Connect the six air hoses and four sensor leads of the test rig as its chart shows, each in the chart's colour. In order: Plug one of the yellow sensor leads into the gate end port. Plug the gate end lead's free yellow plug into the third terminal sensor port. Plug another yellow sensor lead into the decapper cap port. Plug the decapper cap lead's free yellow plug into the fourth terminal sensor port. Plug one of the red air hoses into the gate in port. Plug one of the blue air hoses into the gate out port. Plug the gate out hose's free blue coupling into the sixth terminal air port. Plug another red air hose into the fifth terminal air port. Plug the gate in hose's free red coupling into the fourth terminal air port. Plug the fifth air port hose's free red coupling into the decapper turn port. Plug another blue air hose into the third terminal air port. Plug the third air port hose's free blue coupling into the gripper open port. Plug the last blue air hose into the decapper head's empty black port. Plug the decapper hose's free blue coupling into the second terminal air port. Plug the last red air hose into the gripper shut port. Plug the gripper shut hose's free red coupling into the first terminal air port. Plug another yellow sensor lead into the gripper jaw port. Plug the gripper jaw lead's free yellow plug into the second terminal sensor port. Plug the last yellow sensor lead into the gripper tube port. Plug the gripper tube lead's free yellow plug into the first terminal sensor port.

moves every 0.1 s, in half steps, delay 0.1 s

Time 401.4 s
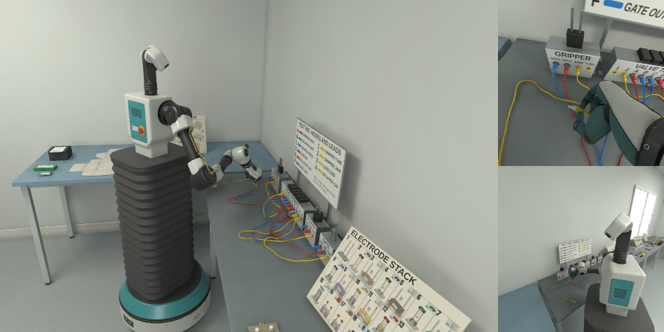C521 R514688679489589543594524474000t519536605i519555608m506546562r490543556l478542551e448652600

R542516497500584508500
R542518499502582508500
R540518503502582508500
R540518505504580508500
R538516507504576508500t502518489i504483488
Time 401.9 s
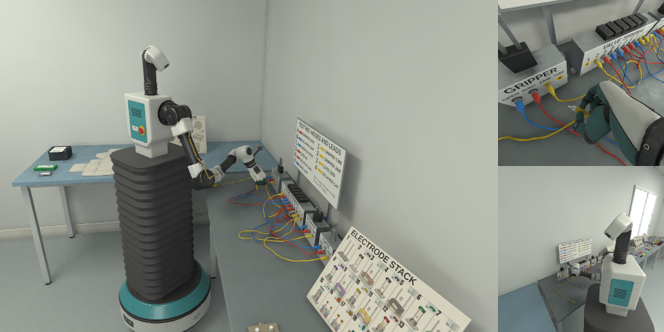C521 R524692679512588545560530426000t519536605i519555608m506546562r490543556l478542551e446661623

R536516507504570506500t502517489
R532514507504562504500t501513492i503487491m500500499r500500499l500500499
R528512507504548502500t500508495i502491494
R528510507504536500500t500508496i502491495
R522508505502522500500
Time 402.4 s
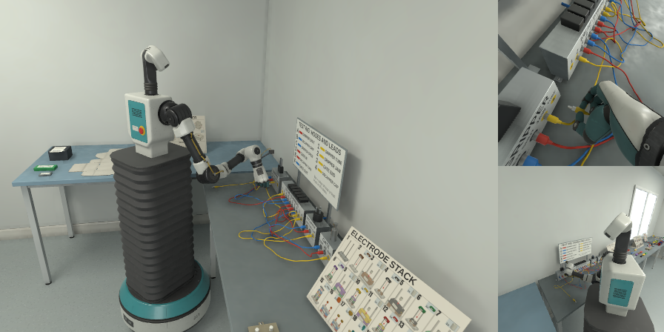C521 R533696680530587538515535408000t519535605i519556607m506546562r490543555l478542550e452660639

R516504505500512500500m500500501l500500501
R508500502500506500500
R502498502
R500498500
hold
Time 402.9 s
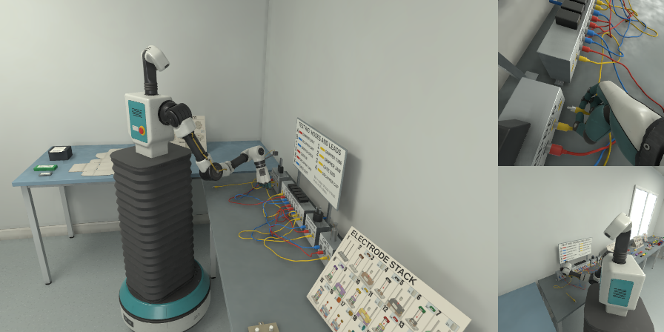C521 R537697681533587536507536407001t519535606i520555608m506546562r490543555l478542551e454659642

hold
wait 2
R502494500500496498500
R508492502500492496500
R512492502
R512496502500496498500
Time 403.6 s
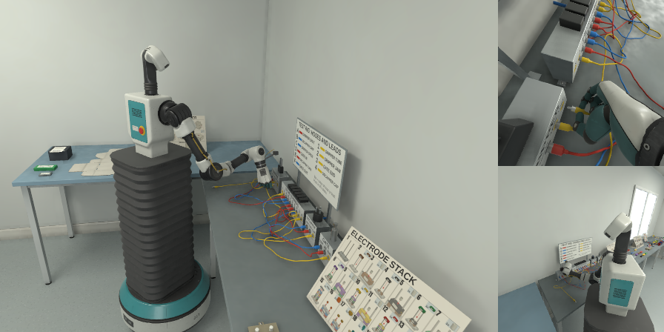C521 R539697681533587537511536407001t519535606i520555608m506546562r490543555l478542551e454658641

R510496502
R508496504
R506494504
R508494504
R508492502
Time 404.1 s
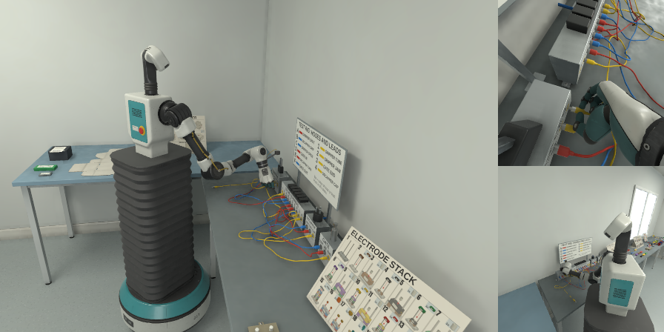C521 R541697681533587537511536407001t518535606i520556608m506546562r490543555l478542551e456658642

R512490504500502500500t501510495i501490494r500500501
R512492504t502512493i502488492
R514492505500504502500t502514492i502486491
R516494505t503516490i503485489
R518492505500504502500t504518489i504483487
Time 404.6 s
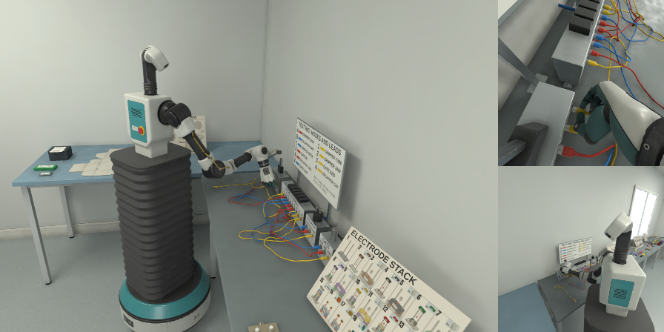C521 R543696682533587536509536407000t516535605i519556608m506546562r490543556l478542551e458656645

Rt505520488i504481485
R510490504
R510492504
R510494504
R510494502
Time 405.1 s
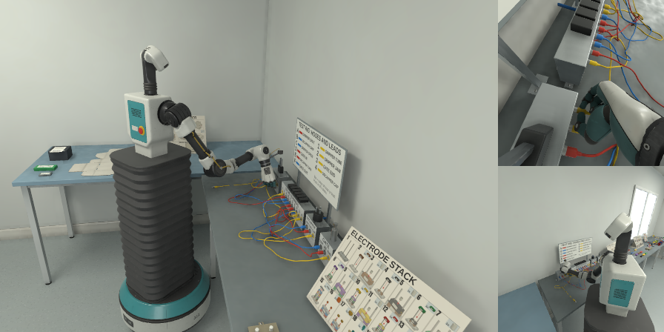C521 R543696682532587536508536407000t516536605i519556608m506546562r490543556l478542551e459655646

hold
hold
R506494500500498498500
R500496498500496496500
R494496496500496496500
R490498496500496498500t504515492i503485490
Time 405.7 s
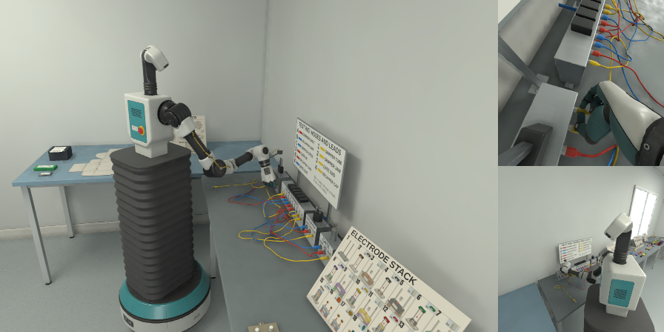C521 R543696682533587537510536407000t517536605i519556608m506546562r490543556l478542551e458656644

Rt501505497i501494497
R496496498t499499500i500501500
R498496500t498497500i499503500
Rt499495501i499505500
Rt500493500i499508499m500499505r500498503l501498502
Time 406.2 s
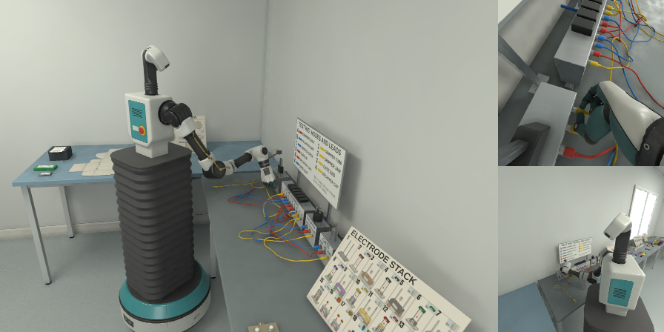C521 R543696682533587537511536407004t516533606i518558608m506546562r490543556l478542551e457657644

R498496500t501495501m500499506r500497504l501497504
R498492498t501499500i500504500m500500506r500498506l500498504
R498486496m500500506r500499503l501498504
R496478492m500499505r500500502
R492470490500498500500t500499500i499501500m500499504r500500502l501499503
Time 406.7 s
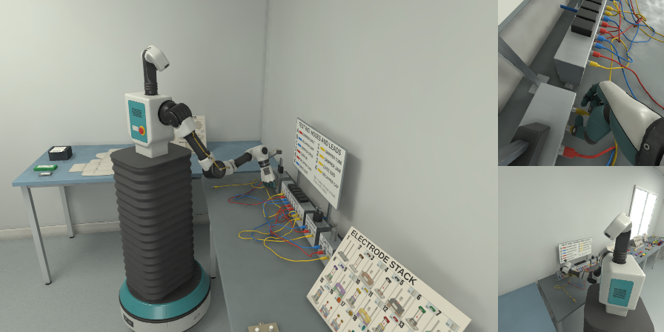C521 R543695681533587537511536407011t517529606i518565608m506545571r490540562l478539556e458656643

R482466487500492500500m500499503
R468466487498480498500r500500502
R456472488496462498500r500500502l500500501
R448474492494444496500r500500502
R442480500494430496500r500500502l500501501
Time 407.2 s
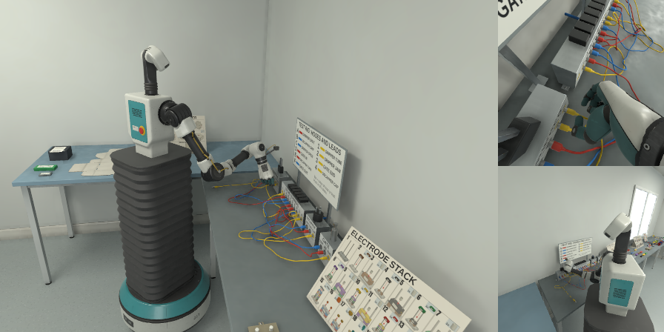C521 R536688678527587541527534410012t517528606i517566608m506543574r490540564l479538558e454658631

R436486506494422494500
R434492512494418494500
R435496516496418492500
R435496520496418492500
R435498520498418492500
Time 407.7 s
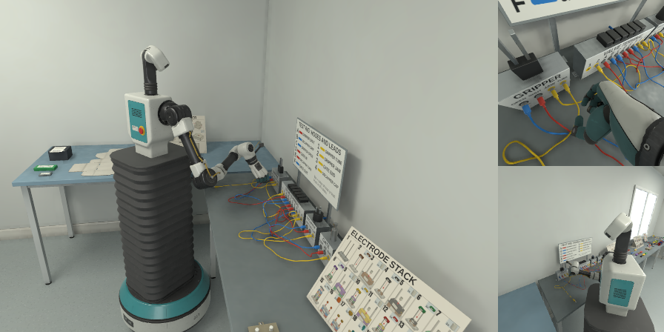C521 R521686681502589546578527444012t517528606i517566608m506543574r490540566l479539559e446658613

R435498522498418492500
R435498520500418492500
R435498522502418492500
R435500522502418490500
R435500524504418492500
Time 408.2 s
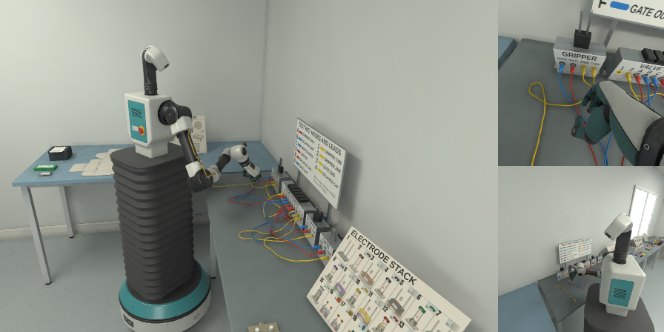C521 R504686685479590538598520507012t517528606i517566608m506543574r490540566l479539559e445651597

R435500524506418492500
R435502524506418494500
R435504522506418494500
R435506524508418494500
R437506524508418496500
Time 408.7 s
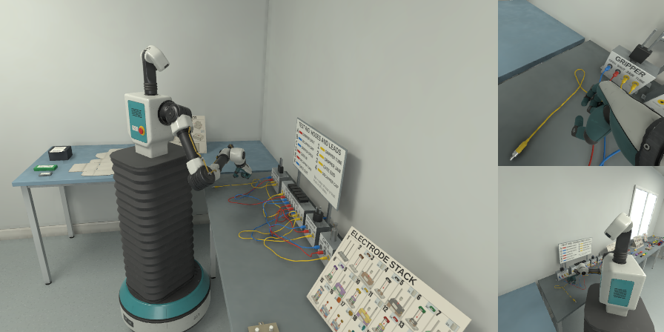C521 R488688690464591522572513568012t517528606i517566608m506543574r490540566l479539559e449645591

R437510526508418498500
R437512526508418498500
R437516524510418500500
R439518522508422500500
R445522520508428502500
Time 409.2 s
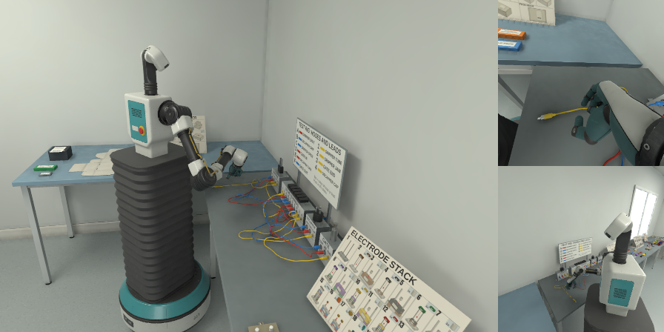C521 R472691694458591501514505599012t517528606i517566608m506543574r490540566l479539559e448654604

R453522518506436502500
R462524511506450502500
R468526507504464502500
R478524503502478502500
R486516500500488500500
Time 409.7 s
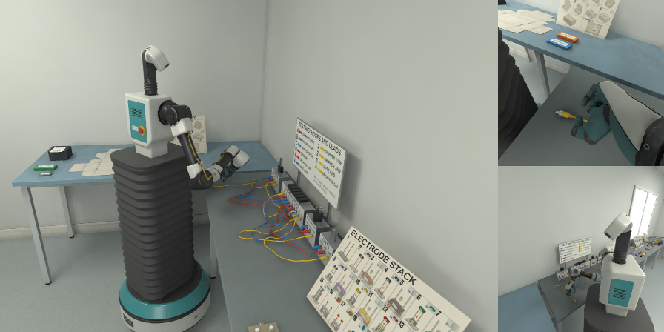C521 R462697696460591488470500596012t517528606i517566608m506543574r490540566l479539559e442661619

R492508500500494500500
hold
hold
R498498502
hold
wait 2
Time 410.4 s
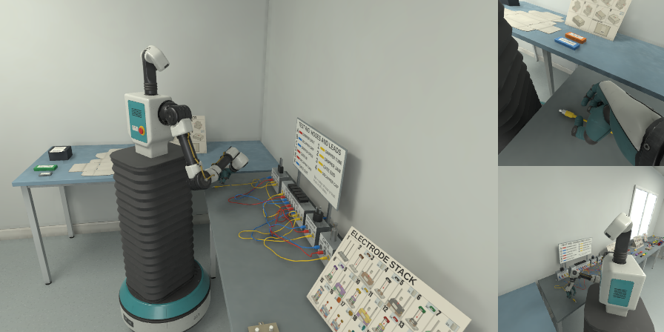C521 R461699696460591486467500594012t517528606i517566608m506543574r490540566l479539559e441662620

hold
R500498502
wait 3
R492504498
R484512495
R476522491
R476528489498498500500
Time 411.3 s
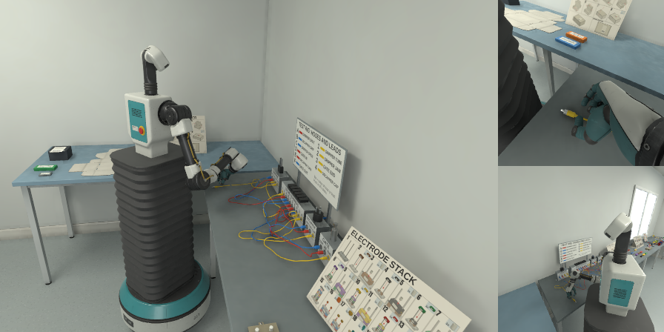C521 R459702695460590486467500594012t517528606i517566608m506543574r490540566l479539559e438663619

R484530493500498498500
R492530498
R496524502
R498520500
R498512500
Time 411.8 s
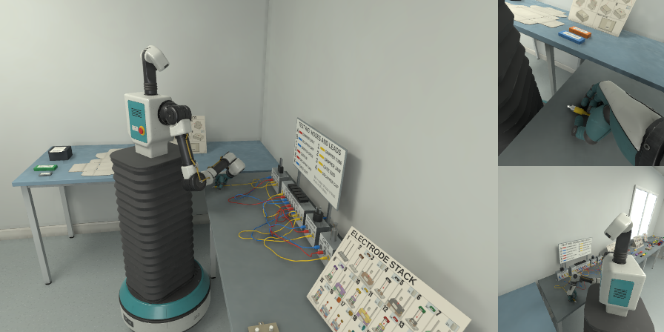C521 R457709694461591486466500594012t517528606i517566608m506543574r490540566l479539559e434664620

hold
hold
hold
Rt500504501i501496501
hold
R498504500498502500500i501495500
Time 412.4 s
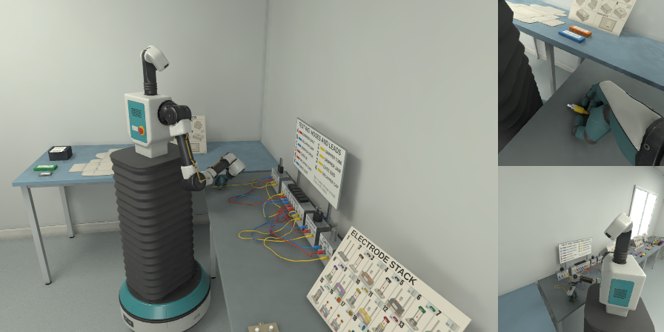C521 R457709694461591486466500594008t518530606i518563608m506543574r490540566l479539559e434664620

Rt499503500i500495500
Ri500495500
Rt499498500i500495500
Rt499496501i500496501
Ri500496501
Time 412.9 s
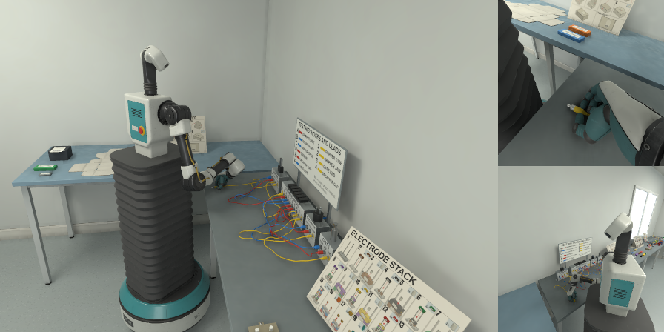C521 R457709694461591486466500594004t518531606i519556607m506543574r490540566l479539559e434664620

Ri500496501
Ri501496500
Rt500503499i501497498
Rt501512495i502490493m500500497r500500497l500500498
Rt502520490i504484488
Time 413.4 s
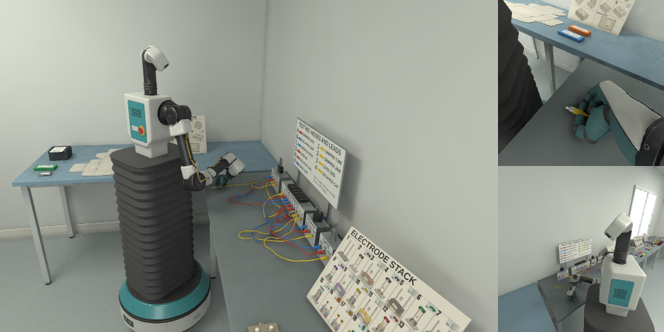C521 R457709694461591486466500594001t518532605i520554607m506543574r490540566l479539559e434664620

Rt502520489i504482486m500500497l501500497
Rt502521488i504479485m500500497r500500497
R498502502m500500497l501501498
Rm500500497r500500497l501501498
hold
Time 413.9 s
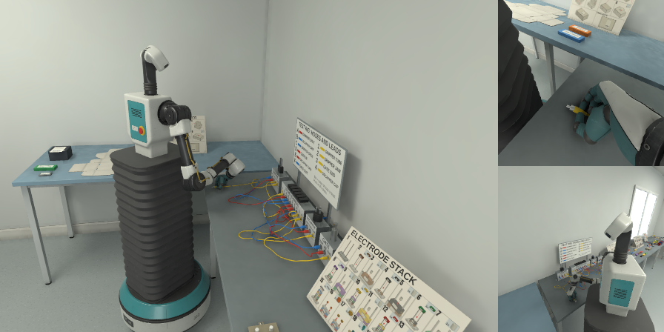C521 R457709694461591486466500594000t518534606i519554608m506543568r491540561l479540555e434664620

Rm500500497r500500497l500500498
hold
Rt502520487m500500497r499501497l500500498
hold
R498500502m500501498l500501498
R498494502
R498486502m500501498r500501499l500501499
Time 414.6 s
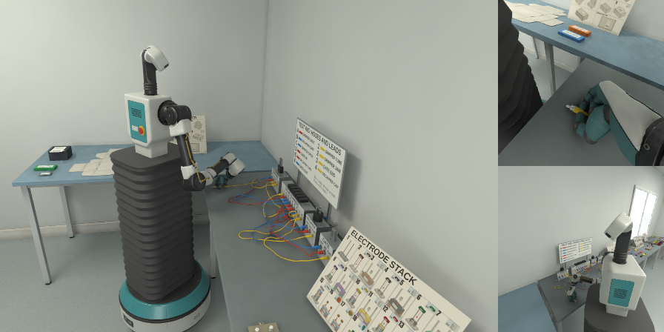C521 R457708694461591486467500594000t518535606i519554608m507544564r490541557l478541551e434664620

R498478502t502518488i505480485m500501498
R498466500t501514491i504483488r500501499l500501499
R498454500t500509495i503487492m500501498r500501498
R504442498t500508496i502488493m500500499r500501499
R514434494t500508495r500501499
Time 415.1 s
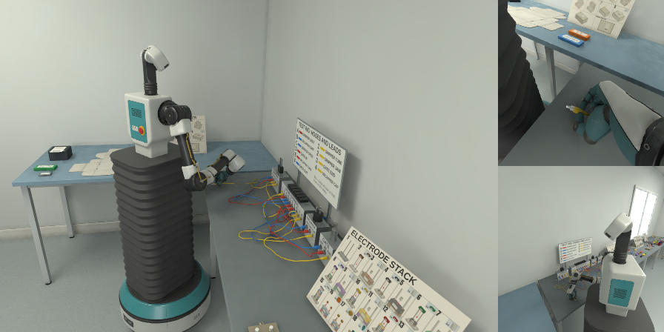C521 R457700694461591486467500594000t518534606i519554609m507545561r490542555l478542550e437663617

R524440487i502488492m500500501
R529456483
R527472485
R518484491
hold
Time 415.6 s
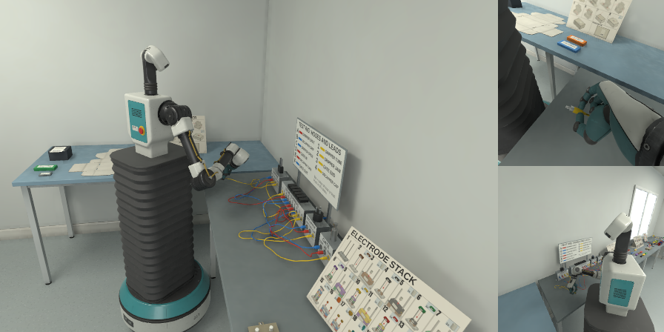C521 R463691690461591486467500594000t518534606i520554609m507545562r490543555l478542550e449656610

hold
hold
R512494496496506496500
R524490489492516494500
R537486483488532490500
R543486480484548489500
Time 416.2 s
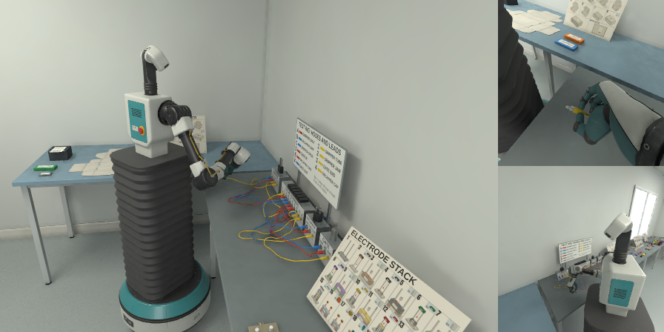C521 R466690689462591485473504596000t518534606i520554609m507545562r490543555l478542550e452653605

R549488482481560485500
R551490484481570485500
R554492488485576485500t502511494i501486490r500500501
R554494490489580484500t502513492i502484488
R556494488493582482500t503515491i503482487
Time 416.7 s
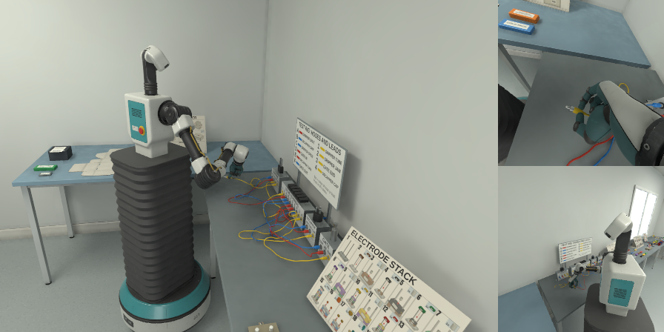C521 R479688685466594492528518594000t518534606i520554609m507545562r490543556l478542550e454644594

R556494486497582482500t503517490i504481485
R557496480499582482500t503519488i505479483
R557496476503582482500t503520487i506479482
R559496470505582482500i505479482
R559496466507582482500t502520487
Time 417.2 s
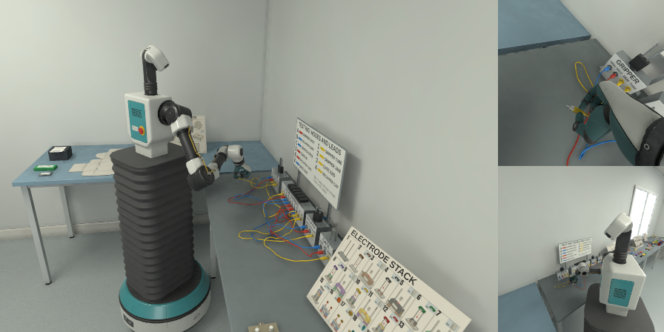C521 R494687681481598511583510555000t519534606i519554609m507545562r490543556l478542550e444648591

R559498462507582482500
R558500456507584480500
R556502454507582480500
R554504454507580478500
R552506454507582478500
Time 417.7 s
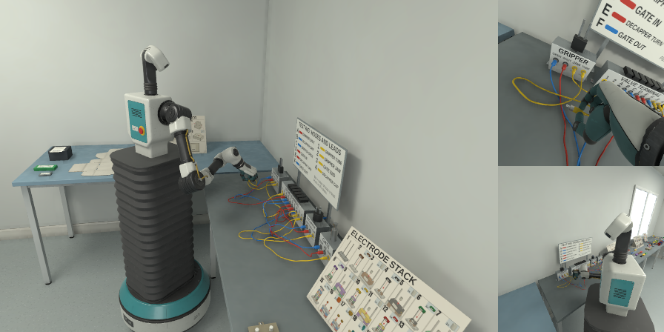C521 R511687670511597523599492485000t519535606i519554609m507545562r490543556l478542550e434656598

R550510454507582476500
R551512458505582476500
R549516462501582476500
R549520468499584476500
R547524474495582476500
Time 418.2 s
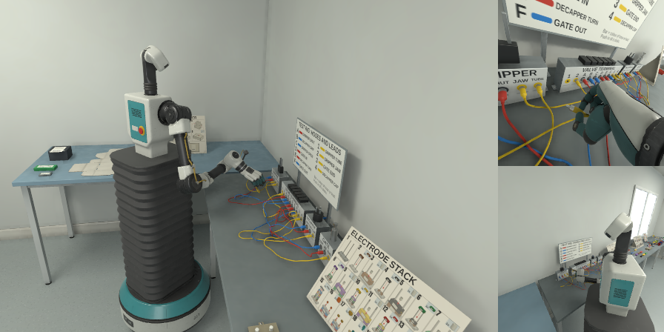C521 R523689660539591511570478432000t519535606i519554609m507545562r490543556l478542550e432663616

R547524484493578478500
R550524492491572480500
R548522500492562486500t502518488i505480483
R544518502494548490500t501514492i504483487m500500499r499501499
R536514505496532494500t500509495i503487491
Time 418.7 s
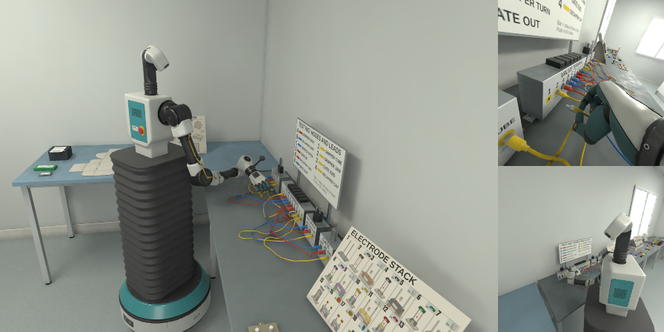C521 R535695656551583479516466407000t519535606i519554609m507545562r490543556l478542550e446662642

R528512505498522496500t500508496i503488492
R518508503500514498500
R510504502500508500500m500500501
R504500500500504500500t500508495
hold
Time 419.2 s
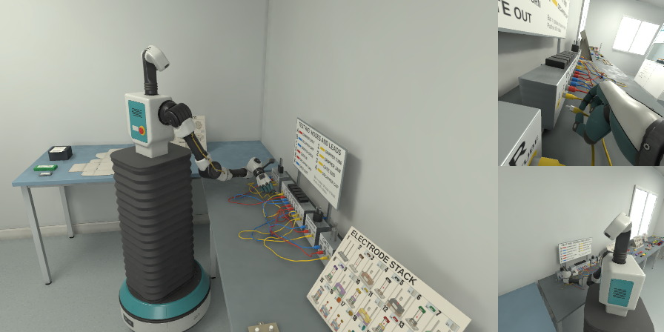C521 R541698656549582470501465406001t519534607i519554609m507545562r489544555l478542550e452659650

hold
hold
hold
hold
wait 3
R500490498500486506500
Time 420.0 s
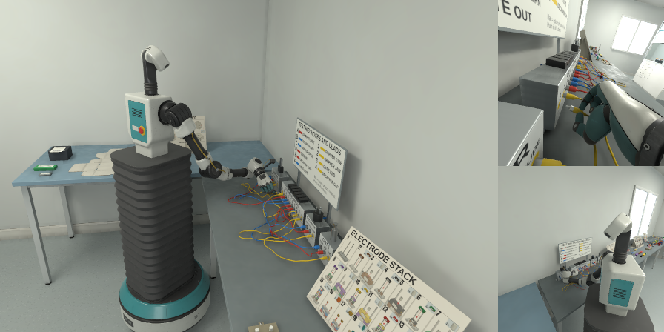C521 R541698656549582470501465406001t519534606i519554609m507545562r489544555l478542550e452659650

R502486498498474510500
R502486498498476508500
R504490500
R508494502
R510496504
